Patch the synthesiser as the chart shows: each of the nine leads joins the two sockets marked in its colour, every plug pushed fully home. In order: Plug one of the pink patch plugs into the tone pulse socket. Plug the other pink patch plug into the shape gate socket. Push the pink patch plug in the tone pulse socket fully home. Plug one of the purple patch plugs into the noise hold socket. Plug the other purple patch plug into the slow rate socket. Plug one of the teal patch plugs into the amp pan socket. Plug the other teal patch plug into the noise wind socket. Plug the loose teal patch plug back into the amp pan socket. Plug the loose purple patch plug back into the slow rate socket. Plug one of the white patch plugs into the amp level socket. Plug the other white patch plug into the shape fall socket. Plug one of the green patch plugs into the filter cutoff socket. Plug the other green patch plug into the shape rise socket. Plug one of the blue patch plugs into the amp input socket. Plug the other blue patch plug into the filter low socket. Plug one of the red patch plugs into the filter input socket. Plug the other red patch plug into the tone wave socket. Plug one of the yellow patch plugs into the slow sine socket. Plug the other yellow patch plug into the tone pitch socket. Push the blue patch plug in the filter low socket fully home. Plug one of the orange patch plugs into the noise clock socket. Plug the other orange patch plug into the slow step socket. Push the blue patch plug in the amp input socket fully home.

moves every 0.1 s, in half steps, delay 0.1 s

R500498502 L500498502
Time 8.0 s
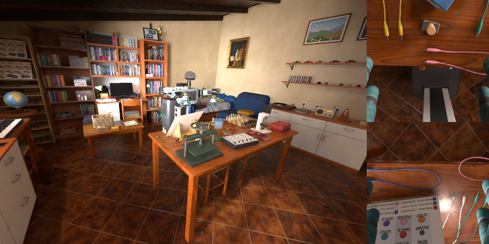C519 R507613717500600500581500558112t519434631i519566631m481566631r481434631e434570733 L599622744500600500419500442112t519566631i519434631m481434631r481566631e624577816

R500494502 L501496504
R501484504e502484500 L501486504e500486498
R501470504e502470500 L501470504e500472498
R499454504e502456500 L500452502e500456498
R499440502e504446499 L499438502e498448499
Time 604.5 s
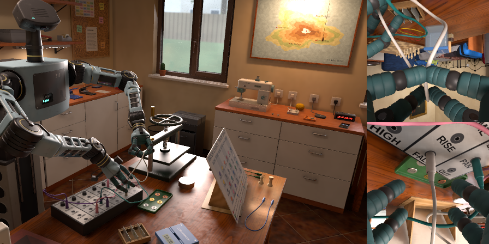C518 R450658527563575518475498597047t518469631i519532631m481531631r481468631e383584456 L465633539524550417596500528000t519503610i519494610m481494629r481507629e427575651

R438412482e463452454 L502504501508500502500
R437412474 L513512498521500506500
R451408467 L525520499538498511500e536436440
R484400462 L539528501554498515500e538440424
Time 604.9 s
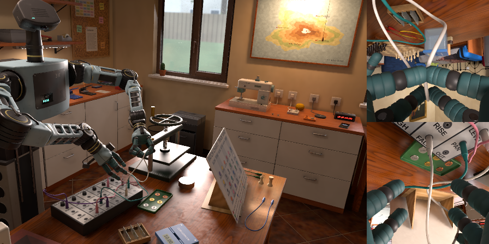C518 R442643525563575518475498597048t518468631i519532631m481532631r481468631e378576449 L466634540523554419596500528000t519503610i519494610m481494629r481507629e429571649

R513392460 L544534500563500518500e537456409
R527386458499496504500 L544538498567500519500e532476397
R523380457496494507500 L542540498567500519500e528492381
R501378454494486515500 L541544495567500519500e520508366
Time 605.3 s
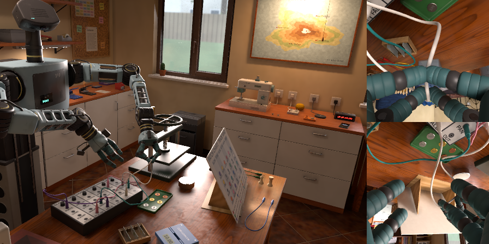C518 R441626518563576518475498597048t518468631i519532631m481532631r481468631e371566443 L473640540517579441596500528000t519503610i519494610m481494629r481507629e435563635

R477380456490478520500 L539548495565500519500e509524353
R461382455488472526500 L531542492558500516500e495530359
R456386458486470527500 L523532494545500511500
R462402464488474526500 L509520496527500506500
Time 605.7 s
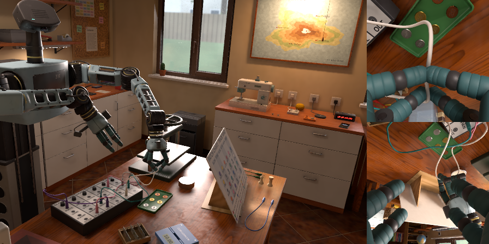C518 R440606510553582520465500594048t518468631i519532631m481532631r481468631e363555439 L481649540507596473596501528000t519503610i519494610m481494629r481507629e437566613

R475422472490478522500 L502510501514498502500
R488450484
hold
hold
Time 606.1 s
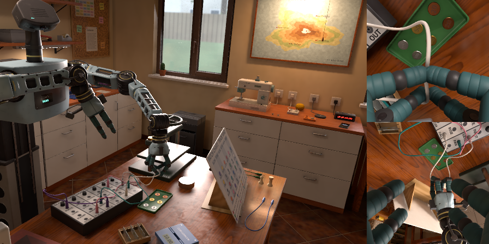C518 R434592504540589521453500588048t518468631i519532631m481532631r481468631e359549439 L482651539504599485596500528000t519503610i519494610m481494629r481507629e436568604

R498498501499498502500
R498498501
hold
hold
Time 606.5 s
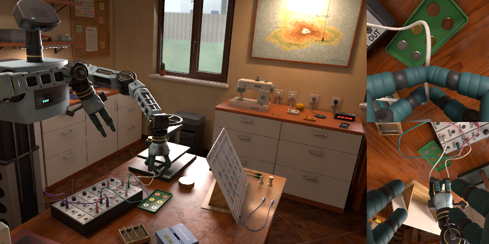C518 R434591504538590521452500588048t518468631i519532631m481532631r481468631e359549439 L482651539504599486596500528000t519503610i519494610m481494629r481507629e436568604

hold
hold
R499500504 L496498505
R498500506 L496498507
hold
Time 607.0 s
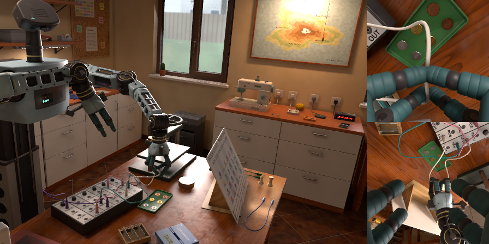C518 R435591504538590521452500588048t518468631i519532631m481532631r481468631e359549439 L482651540504599486596500528000t519503610i519494610m481494629r481507629e436568604

R499498504
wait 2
Lt500488492i500519486m500499500r500500501
Lt500504511i500501510m500479506r500518505
Lt500531523i500460524m500461506r500539506
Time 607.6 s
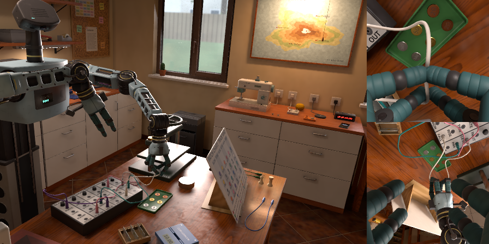C518 R435591504538590521452500588048t518468631i519532631m481532631r481468631e360549439 L482651540504599486596500528000t519504610i519493610m481493630r481507630e436568605

Lt500560518i500441518m500447501r500553501
Lt500552509i500446509m500462498r500539498
Lt500532498m500473495r500527495
Lt500512497
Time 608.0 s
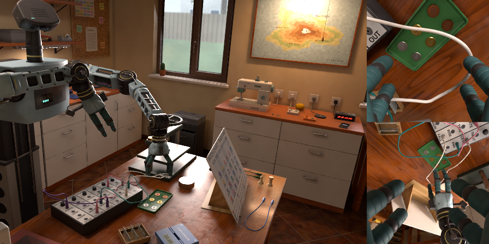C518 R435591504538590521452500588048t518468631i519532631m481532631r481468631e360549439 L482651540504599486596500528092t519554634i519447634m481447635r481553635e436568605

hold
hold
hold
hold
